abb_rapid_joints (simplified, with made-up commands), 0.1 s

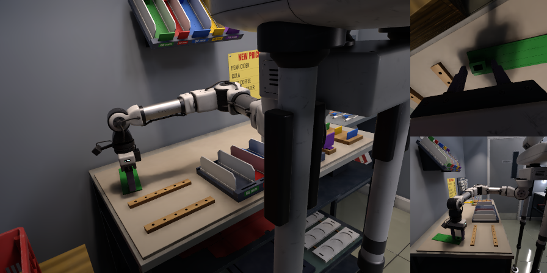R joints 20 92 -93 98 -89 86 0, 700 255 38, 0 1 -100, 98 -20 0, 55. Torso joints 641. Base. Camera -126 440 484, 80 -48 -36, -54 -84 -9
MoveAbsJ [20.4,91.9,-93.0,98.4,-88.5,86.0,-0.5], v10, fine, tool0;
g_MoveTo 54.6;
Set_torso [640.5];
Set_base [0.0,0.0,0.0];

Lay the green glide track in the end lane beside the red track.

MoveAbsJ [20.5,90.7,-93.5,98.5,-89.8,85.5,-0.3], v80, fine, tool0;
g_MoveTo 55.1;
Set_torso [642.4];
Set_base [0.0,0.1,0.0];
